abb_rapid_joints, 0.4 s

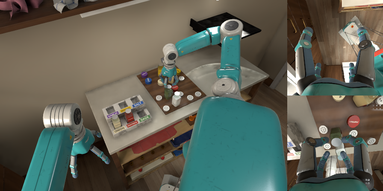R joints 70 108 -79 123 -81 72 34, 331 -468 900, 0 0 -100, -100 8 0, 46, tips 0 -30 123, 30 0 123, 0 30 123, -30 0 123. L joints 111 50 -76 93 -65 97 -22, 445 126 1088, 0 0 -100, 0 -100 0, 126, tips 0 73 123, 73 0 123, 0 -73 123, -73 0 123. Torso joints 384. Base. Camera 153 285 1659, 28 -60 -75, -93 -36 -5
T_ROB_R: MoveAbsJ [70.2,108.2,-78.8,122.7,-80.5,71.6,33.8], vmax, fine, tool0;
T_ROB_R: g_MoveTo 45.9;
T_ROB_R: Set_thumb [0.0,-29.7,122.8];
T_ROB_R: Set_index [30.1,0.0,122.9];
T_ROB_R: Set_middle [0.0,29.6,122.6];
T_ROB_R: Set_ring [-30.1,0.0,122.9];
T_ROB_L: MoveAbsJ [110.9,49.7,-76.0,92.8,-65.2,96.5,-21.8], vmax, fine, tool0;
T_ROB_L: g_MoveTo 126.1;
T_ROB_L: Set_thumb [0.0,72.7,123.1];
T_ROB_L: Set_index [72.8,0.0,123.1];
T_ROB_L: Set_middle [0.0,-72.8,123.1];
T_ROB_L: Set_ring [-72.8,0.0,123.1];
Set_torso [383.9];
Set_base [0.0,0.0,0.0];

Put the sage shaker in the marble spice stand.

T_ROB_R: MoveAbsJ [70.0,108.0,-78.8,122.6,-80.7,71.4,34.0], vmax, fine, tool0;
T_ROB_R: g_MoveTo 46.0;
T_ROB_R: Set_thumb [0.0,-29.8,122.8];
T_ROB_R: Set_index [30.2,0.0,122.8];
T_ROB_R: Set_middle [0.0,28.9,122.6];
T_ROB_R: Set_ring [-30.2,0.0,122.9];
Set_base [0.1,0.0,0.0];
